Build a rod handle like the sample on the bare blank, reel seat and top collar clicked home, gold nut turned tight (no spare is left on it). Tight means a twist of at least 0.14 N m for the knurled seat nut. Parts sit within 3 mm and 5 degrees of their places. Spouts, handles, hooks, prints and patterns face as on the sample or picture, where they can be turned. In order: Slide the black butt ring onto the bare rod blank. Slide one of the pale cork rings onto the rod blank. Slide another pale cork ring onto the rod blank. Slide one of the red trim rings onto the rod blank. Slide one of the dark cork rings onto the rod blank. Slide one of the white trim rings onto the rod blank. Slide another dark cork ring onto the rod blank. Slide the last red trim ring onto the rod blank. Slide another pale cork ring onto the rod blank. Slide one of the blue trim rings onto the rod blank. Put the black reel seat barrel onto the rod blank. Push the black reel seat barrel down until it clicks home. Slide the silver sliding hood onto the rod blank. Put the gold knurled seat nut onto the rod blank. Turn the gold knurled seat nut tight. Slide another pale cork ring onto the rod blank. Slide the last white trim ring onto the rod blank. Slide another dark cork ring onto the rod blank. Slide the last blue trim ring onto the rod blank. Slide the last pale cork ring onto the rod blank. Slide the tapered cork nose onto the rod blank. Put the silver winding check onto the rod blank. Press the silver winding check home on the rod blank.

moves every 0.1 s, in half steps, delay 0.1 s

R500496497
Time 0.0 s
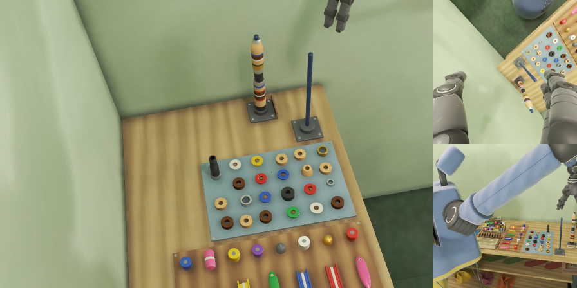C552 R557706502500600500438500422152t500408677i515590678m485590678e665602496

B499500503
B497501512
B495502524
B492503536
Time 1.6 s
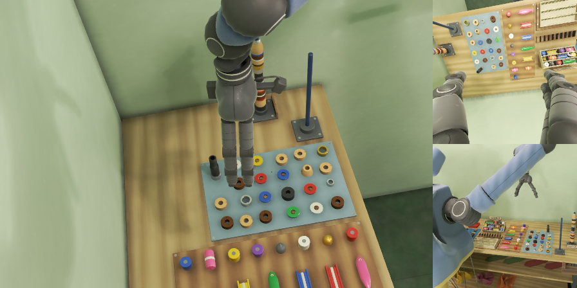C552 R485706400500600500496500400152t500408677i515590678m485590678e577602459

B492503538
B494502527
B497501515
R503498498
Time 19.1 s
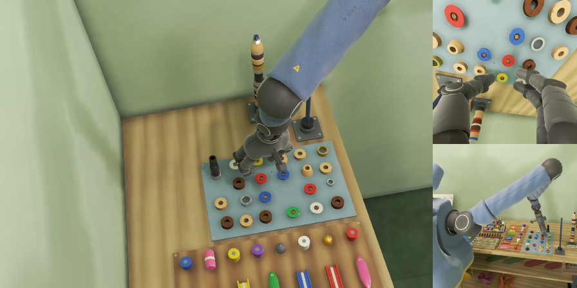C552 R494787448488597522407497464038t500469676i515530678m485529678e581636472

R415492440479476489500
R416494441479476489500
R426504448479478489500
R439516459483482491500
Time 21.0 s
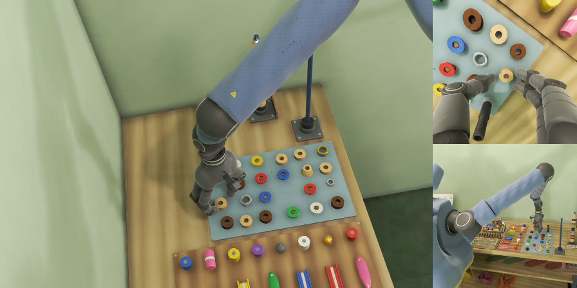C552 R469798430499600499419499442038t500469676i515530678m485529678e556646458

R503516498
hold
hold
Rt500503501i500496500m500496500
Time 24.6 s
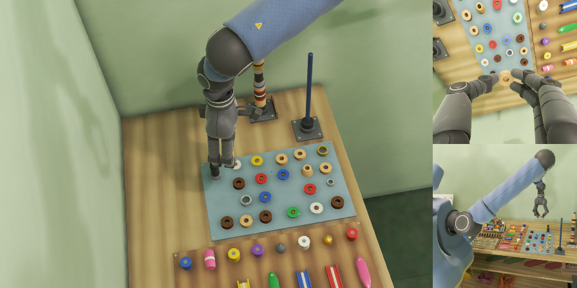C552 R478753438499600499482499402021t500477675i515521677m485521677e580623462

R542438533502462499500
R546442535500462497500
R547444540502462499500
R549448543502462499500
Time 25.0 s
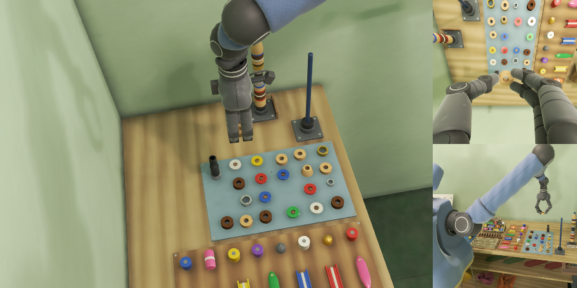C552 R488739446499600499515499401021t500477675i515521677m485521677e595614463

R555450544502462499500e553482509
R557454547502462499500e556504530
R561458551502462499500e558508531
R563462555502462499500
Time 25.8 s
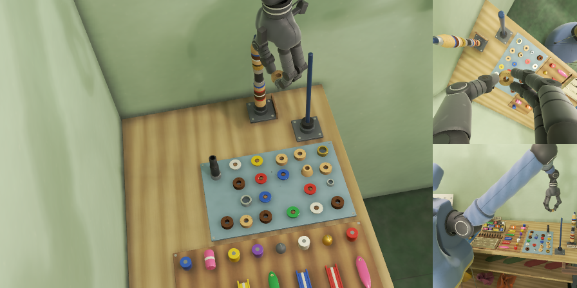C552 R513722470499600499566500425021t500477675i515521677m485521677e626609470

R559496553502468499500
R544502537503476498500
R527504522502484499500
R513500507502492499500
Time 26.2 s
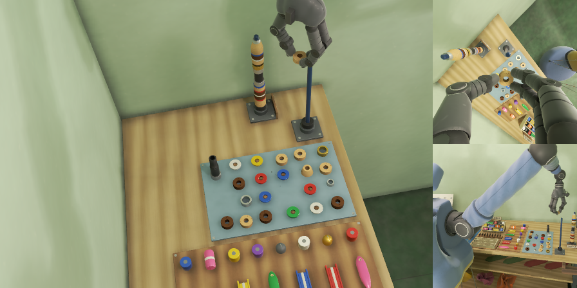C552 R524722479499600500580500440021t500477675i515521677m485521677e633609471

hold
hold
hold
hold
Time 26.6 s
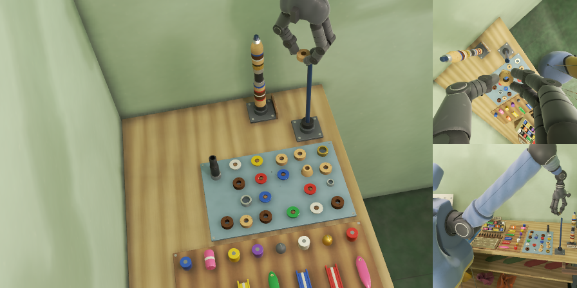C552 R525722481500600500582500443021t500477675i515521677m485521677e634608470

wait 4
R511500511
R521502524
R527502527
R524504524
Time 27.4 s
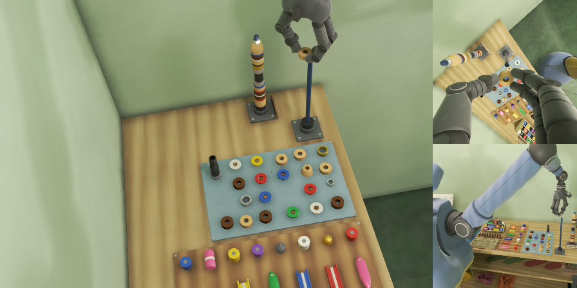C552 R528723484500600500582500443021t500477675i515521677m485521677e637609472

R516508513
R505514503
R502516499
R502518499
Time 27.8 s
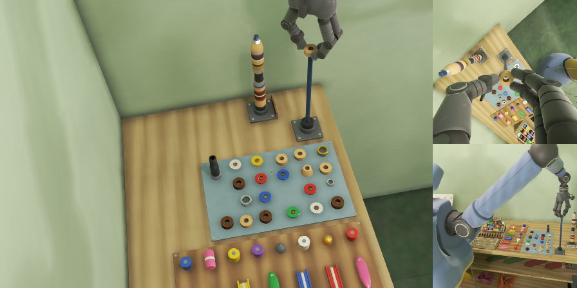C552 R530726487500600500582500443021t500477675i515521677m485521677e638611473

R503522498
R502532496
R502542496
R503544498
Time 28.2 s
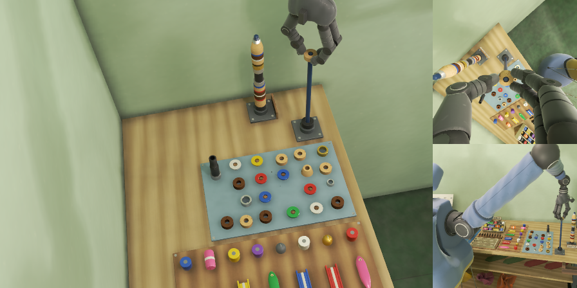C552 R530731487500600500582500443021t500477675i515521677m485521677e637613475

R503544498
R502544496
R502544496
R503544498
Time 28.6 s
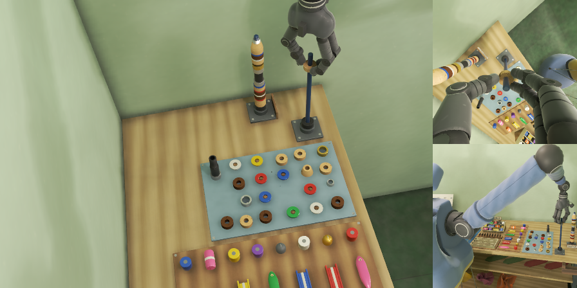C552 R530740487500600500582500443021t500477675i515521677m485521677e635617478

R503544498
R502542496
R502538496
R502530496t500509497i500494498m500492497
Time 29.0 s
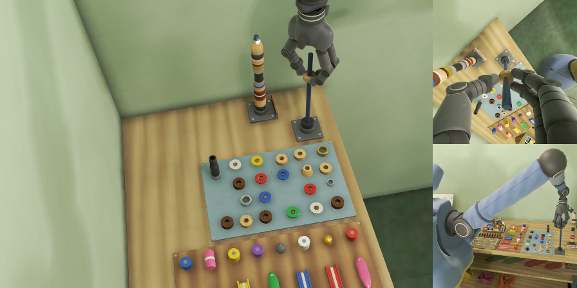C552 R530750487500600500582500443021t500477675i515521677m485521677e633623482

R502518496t500503499i500498499m500497499
Rt500499500i500501500m500501500
Rt500498500i500502500m500502500
Rt500497500i500503500m500503500
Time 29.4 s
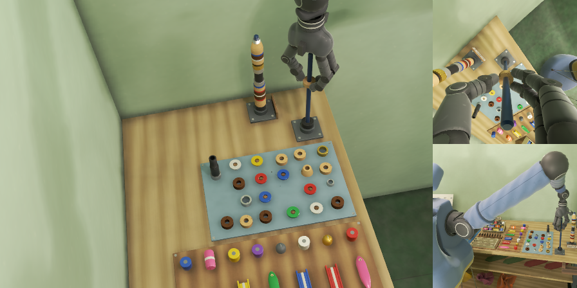C552 R530753487500600500582500443023t500476676i515521677m485522677e633624483

Rt500496500i500504500m500504500
Ri500504500m500504500
Rm500503500
Rt500498501i500503501m500503501
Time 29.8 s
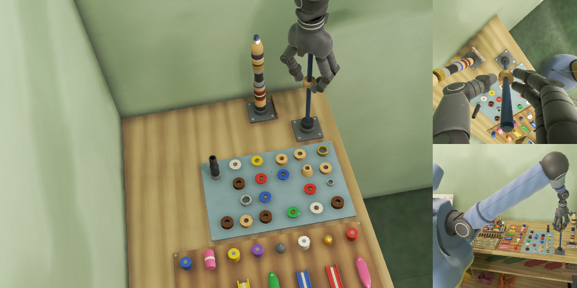C552 R530753487500600500582500443033t500471676i515527677m485527677e633625483

hold
Rt500498501i500502501m500502501
hold
Rm500501500
R502494499i500501500
R502476496
R496460488
R475468459
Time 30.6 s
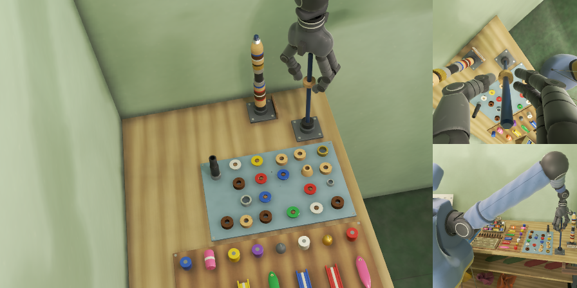C552 R530750487500600500582500443037t500470677i515529678m485529678e634622482

R454492429e445494488
R443518415499508498500
R444532412499516498500
R448542414498518501500
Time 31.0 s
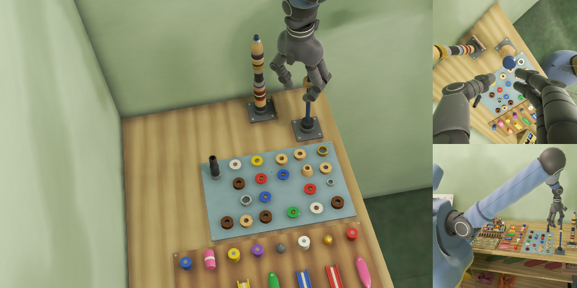C552 R520751472501600500580499440037t500470677i515529678m485529678e619622479

R449546416500518503500
R450548417498518501500
R448550414498518501500
R448550414498520501500
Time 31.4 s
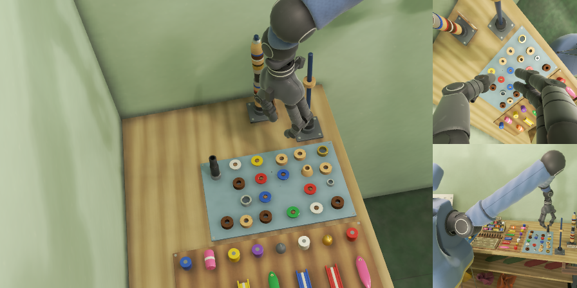C552 R510760456501600500572499431037t500470677i515529678m485529678e606625477

R449550416498520501500
R450550417498518501500
R449550416497518502500
R447548417498520504500
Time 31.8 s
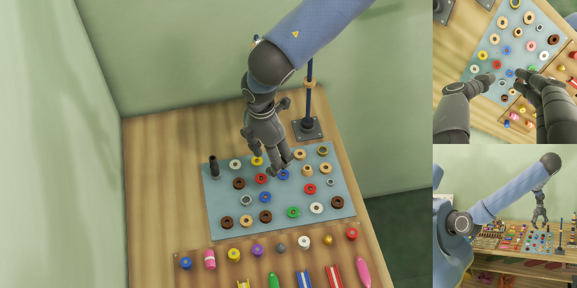C552 R497773436502600500560499420037t500470677i515529678m485529678e582630469

R449548418500520503500
R455554426498518501500
R462556438498514501500
R477548465
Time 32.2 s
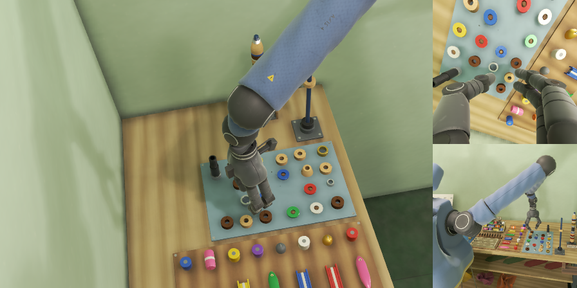C552 R487784420502600499550499413037t500470677i515529678m485529678e568634461

R492534483498502504500
R500516497
hold
hold
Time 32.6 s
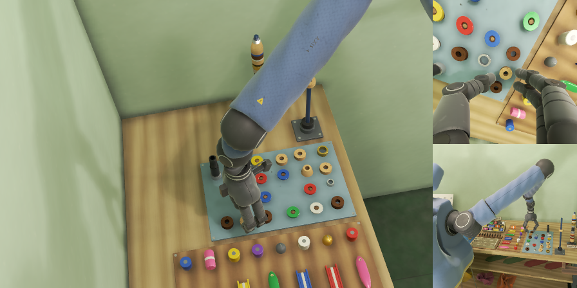C552 R484792416501600499547498412037t500470677i515529678m485529678e561639459

R500496497500500500500
hold
hold
hold
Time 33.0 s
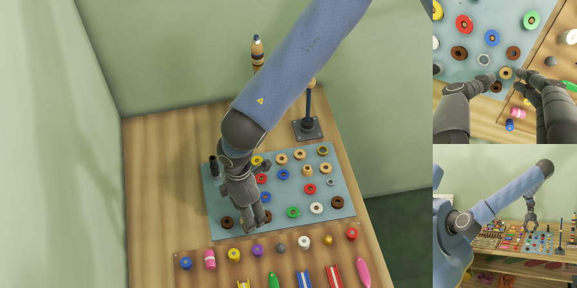C552 R483792415501600498547498412037t500470677i515529678m485529678e561639459

hold
R503508498
R504520499
R504528499
R503528500
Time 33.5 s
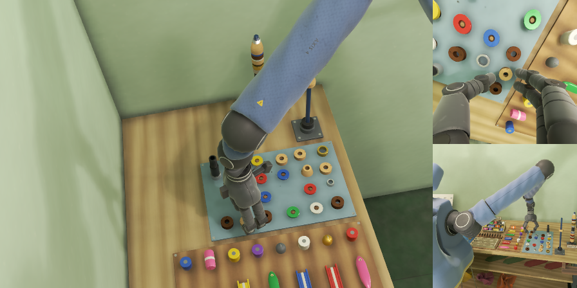C552 R484795416501600498547498412037t500470677i515529678m485529678e560641459

R503522498
R502514499
R502506499
R503506498t500508500i500492500m500491500
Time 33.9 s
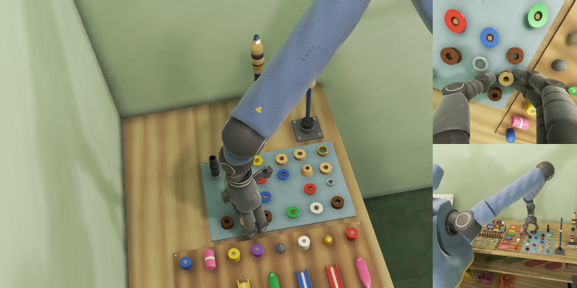C552 R484799416501600499547499412037t500470676i515529678m485529678e558643459

Rt500502500i500498500m500498500
Rt500508497i500494498m500493498
Rt500515496i500490497m500490497
R503506498t500516495i500489497m500489497
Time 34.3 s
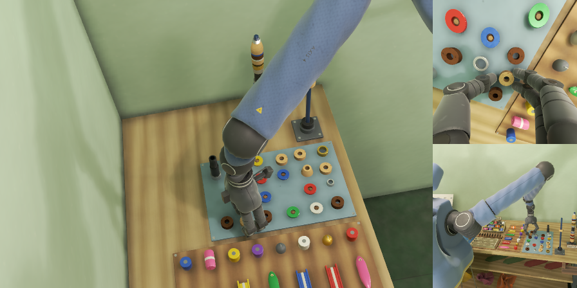C552 R484800416500600499547499412027t500474675i515524677m485524677e558643459

Rt500511497
Rt500511497i500492498m500491498
hold
hold
R503502498
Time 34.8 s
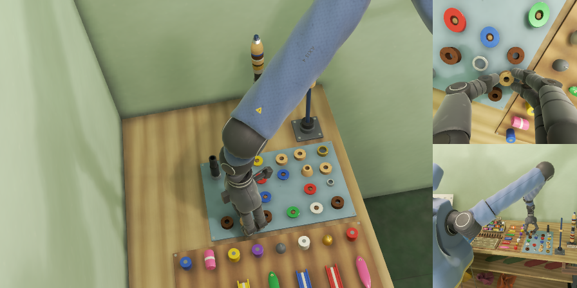C552 R484800416500600499547499412021t500478675i515522677m485522677e558644459

R503500498i500491497m500490497
R503496498
R503494498
R503488498
R502482499
R502476499
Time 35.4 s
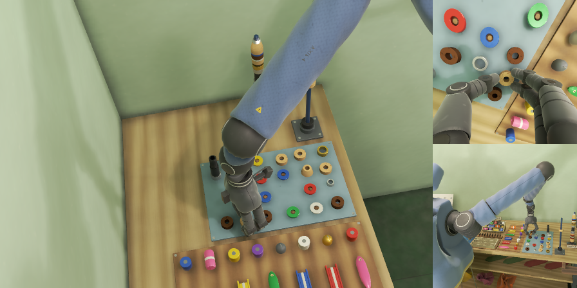C552 R484799416501600498547498412021t500478675i515522677m485522677e559643459

R504470502
R509462508
R516456518500496500500
R525446531500492500500
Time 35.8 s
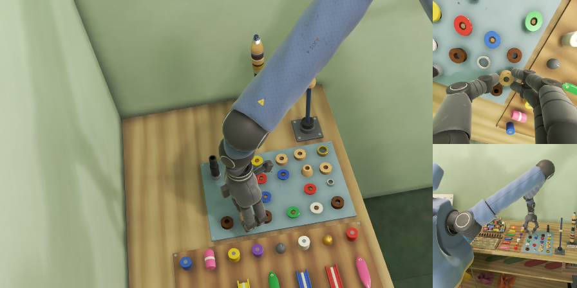C552 R485793417501600498547498412021t500478675i515522677m485522677e562640460

R534438547502490499500
R540428558502488499500
R544422562502488499500
R545420567502488499500
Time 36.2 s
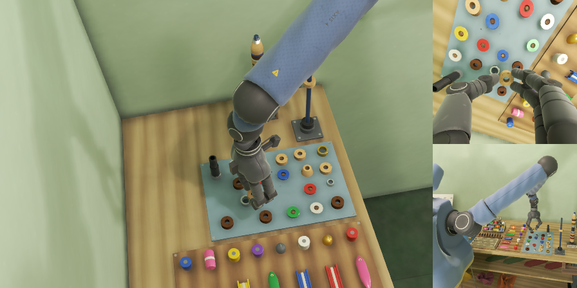C552 R491781426500600499553499415021t500478675i515522677m485522677e575633466

R545420567502486499500
R546420565502486499500
R545420564502486499500
R545420564502488499500
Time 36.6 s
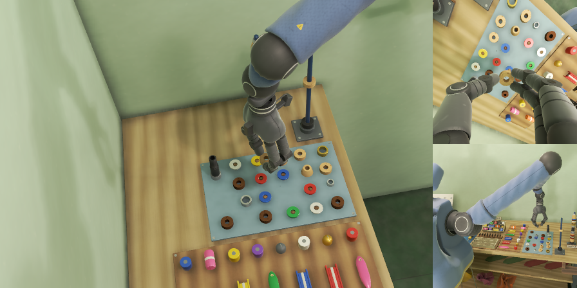C552 R500764441500600499562499421021t500478675i515522677m485522677e594626473

R546420565502488499500
R545418567502486499500
R545418567503486498500
R545418567503486498500
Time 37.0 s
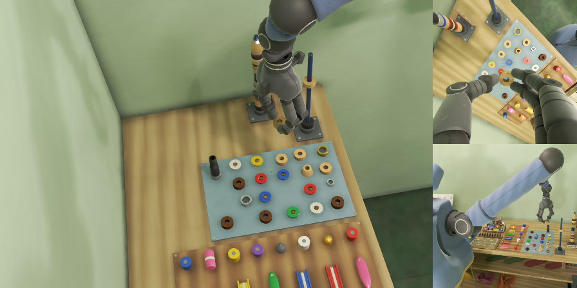C552 R511745457500600498570499429021t500478675i515522677m485522677e616619476

R545418567502488499500
R546420565502488499500
R549426569503486498500
R550444573504486499500
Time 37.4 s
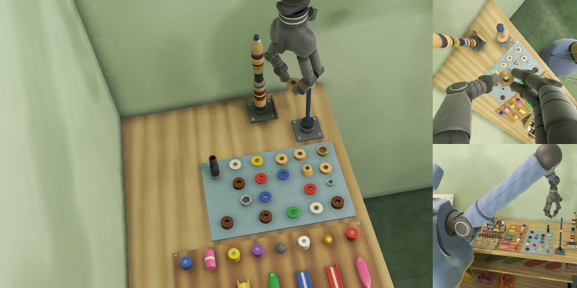C552 R520729472500600499577499436021t500478675i515522677m485522677e630613474

R548464571503488500500
R539486556502490499500
R527498537
R514500517502498499500
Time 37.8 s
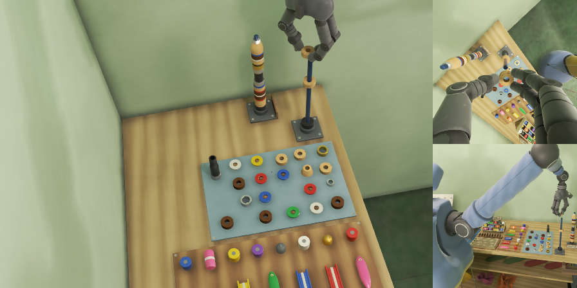C552 R529723485499600499582500442021t500478675i515522677m485522677e638611474

hold
hold
R502498496502500499500
R502498499
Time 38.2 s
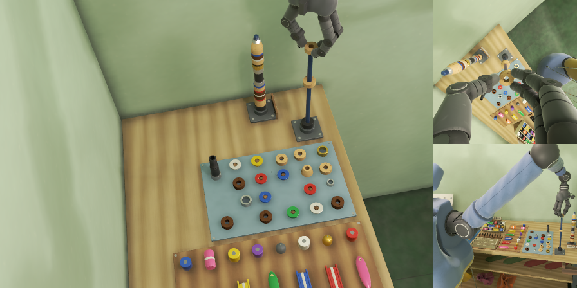C552 R530723487500600500582500443021t500478675i515522677m485522677e639611474

hold
hold
hold
R502506496
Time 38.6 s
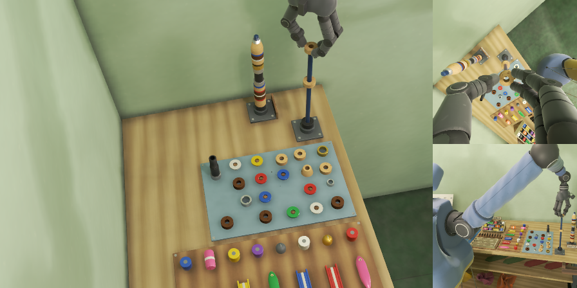C552 R530724487500600500582500443021t500478675i515522677m485522677e638611473

R500516497
R502522499
R502524499
R503528498
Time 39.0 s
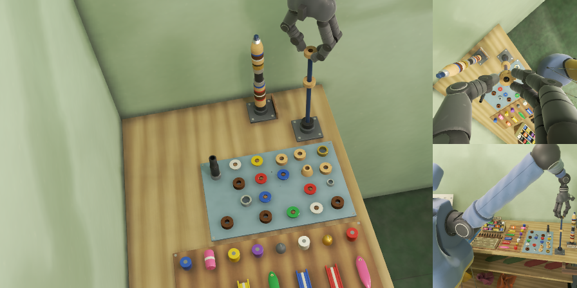C552 R530728487500600500582500443021t500478675i515521677m485522677e637613475

R503538498
R503546498t500512496i500492498
R502548496
R503546498
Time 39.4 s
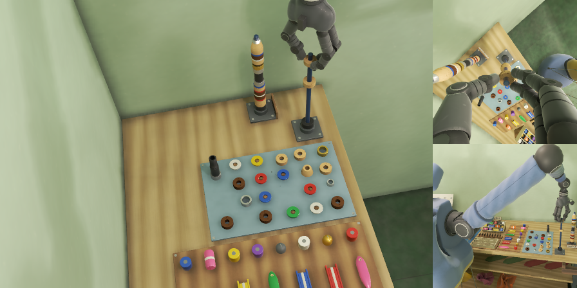C552 R530737487500600500582500443021t500478675i515521677m485522677e636618479

R503544498
R502544496
R502546496
R503540498
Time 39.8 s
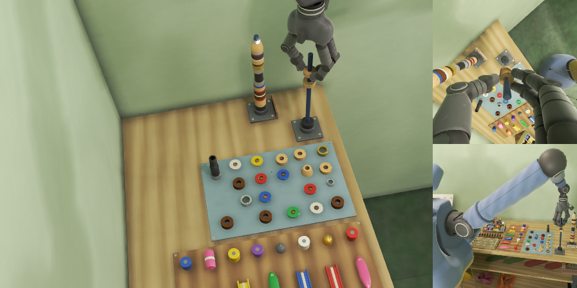C552 R530746487500600500582500443021t500478675i515522677m485522677e634623482

R503532498t500509497i500494499m500493498
R503520498t500503499i500498499m500497499
Rt500499500i500501500m500501500
Rt500498500i500502500m500502500
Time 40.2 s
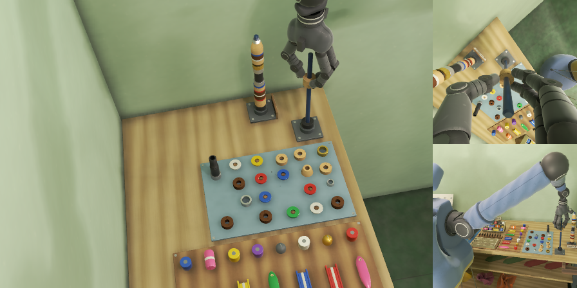C552 R530750488500600500582500443023t500477675i515522677m485523677e634625484

Rt500497500i500503500m500503500
Rt500496500i500504500m500504500
hold
Rt500497500i500503500m500503500
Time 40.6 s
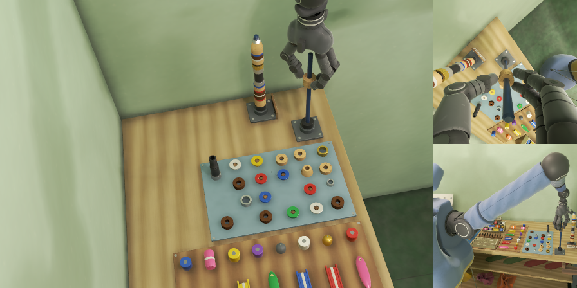C552 R530751488500600500582500443031t500473675i515526677m485526677e634625484

Rt500497501i500502501
Ri500502501m500502501
Rt500498501i500502501
hold
Rt500499500
R502494496
R501476494
R496460488
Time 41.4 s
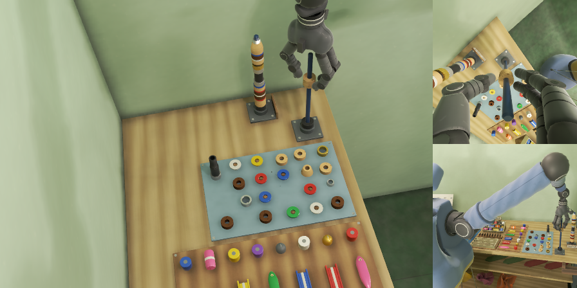C552 R530750487500600500582500443037t500469676i515529678m485529678e634624483

R482470461
R467494432500496500500
R469520425500484500500
R483534430500470500500
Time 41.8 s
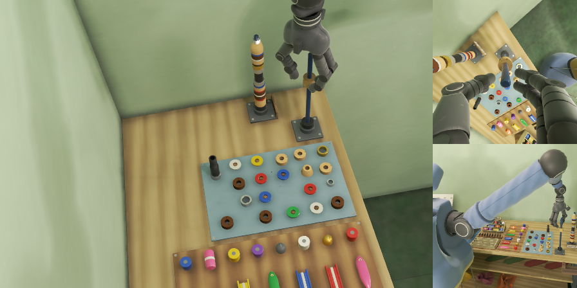C552 R526746480500600500583500444037t500469676i515529678m485529678e630622481

R498544436498462501500
R505548438498462501500
R505552438498462501500
R505552438497462500500
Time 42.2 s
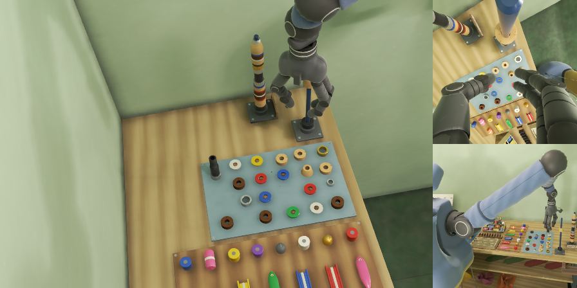C552 R524756466500600501594500466037t500469676i515529678m485529678e623624481

R504552441497462500500
R507552441500464500500
R507552441500464500500
R506550439498462501500
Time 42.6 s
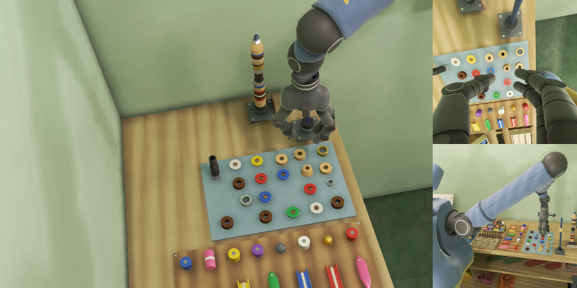C552 R525769451501600501600499497037t500469676i515529678m485529678e612627480

R506554439498462501500
R505556442498464501500
R506556449500466500500
R503552462498472501500
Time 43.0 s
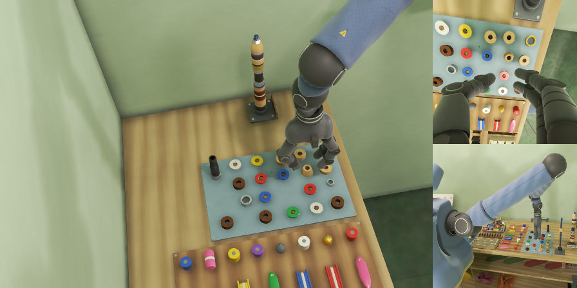C552 R525782439501600501597499525037t500469676i515529678m485529678e600630478

R504544476498484501500
R504534489
R502516496
hold
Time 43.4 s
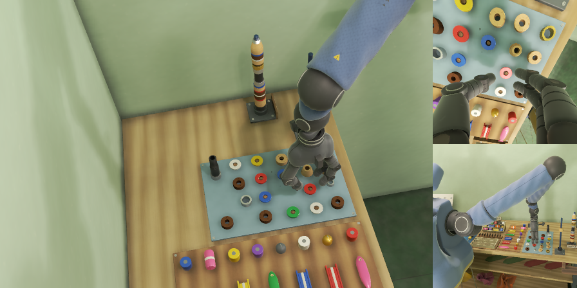C552 R526792435501600501594499535037t500469676i515529678m485529678e595634478

hold
hold
hold
hold
hold
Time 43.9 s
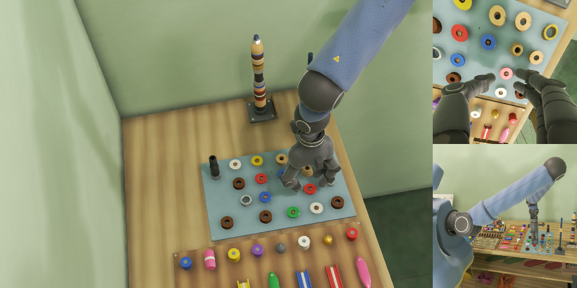C552 R526792435501600500594499535037t500469676i515529678m485529678e595634478

R503510498e489506499
R503522498e482514499
R502528499
R503528500
R504524499500500500500
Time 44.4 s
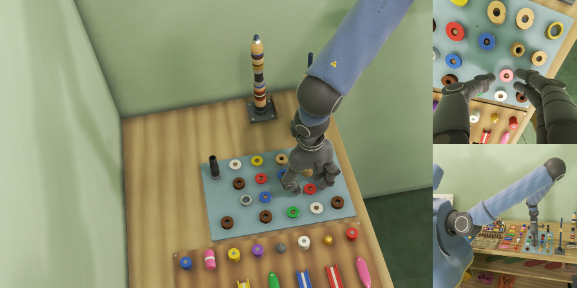C552 R526796435501600500594499535037t500469676i515529678m485529678e592635478

R503518498
R502508496
R503504498
Rt500507501i500492500m500491500
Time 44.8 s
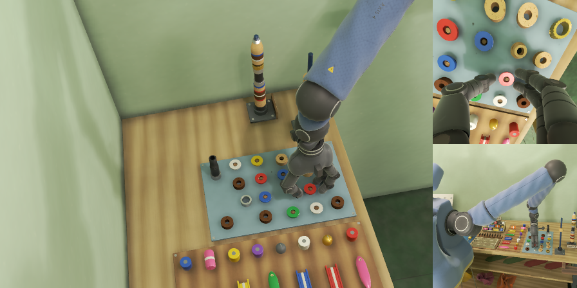C552 R526800435501600500594499535036t500470676i515529678m485529678e591638478

Rt500501500i500498500m500498500
Rt500506499i500494499m500494499
Rt500512496i500491497m500492497
Rt500513496i500490497m500491497
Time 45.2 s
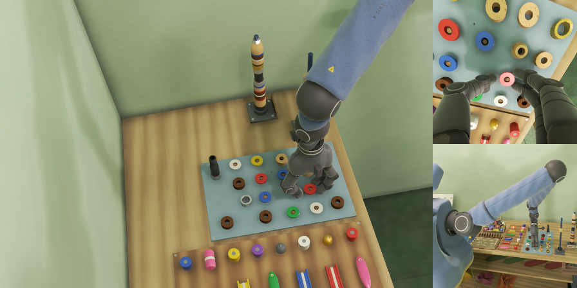C552 R525800435500600500594499535031t500472676i515525678m485525678e591638479

Rm500492498
Rt500508498
hold
Ri500492498
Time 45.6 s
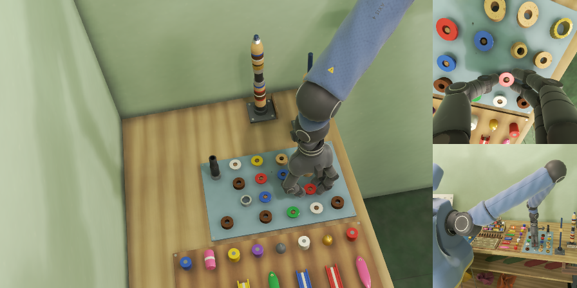C552 R526800435501600500594499535022t500478675i515522677m485522677e591638479

R503492498t500508498m500493498
R504472499
R503444508500506500500
R502420522500514500500
